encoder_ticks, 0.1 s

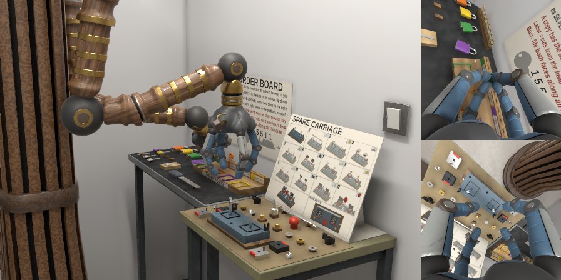R joints 13 -18 -1 130 0 -111 -97, 374 -304 184, 0 0 -100, 10 100 0, 78, tips 0 -49 179, 49 0 179, 0 48 179, -48 0 179. L joints -13 -5 -18 90 -60 -75 -93, 598 185 120, 60 60 -53, 37 37 85, 10, tips 0 15 177, 16 2 179, 1 -15 178, -16 1 178. Torso joints 679. Base. Camera -354 -1538 598, 46 86 -23, 88 -47 0
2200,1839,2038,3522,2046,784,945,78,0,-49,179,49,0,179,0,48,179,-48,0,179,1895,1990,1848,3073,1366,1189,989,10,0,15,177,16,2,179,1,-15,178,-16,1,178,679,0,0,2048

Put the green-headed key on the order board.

2200,1839,2038,3522,2045,784,945,78,0,-49,179,49,0,179,0,49,179,-48,0,179,1895,1960,1870,3068,1297,1277,948,0,0,6,172,-4,0,167,0,2,167,2,0,167,679,0,0,2048
